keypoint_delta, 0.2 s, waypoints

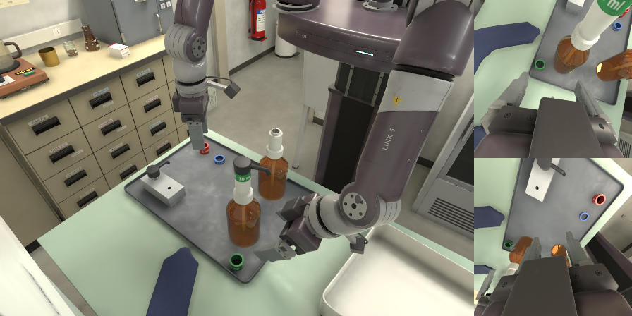R -103 440 572, 1 100 -1, 4 0 100, 52. L 57 512 344, -54 78 32, 49 -1 87, 94. Base. Camera 633, -2 67 74, 100 3 0

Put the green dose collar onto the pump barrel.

R412540510517500502475500498 L461509480509511493511509491 B500499500
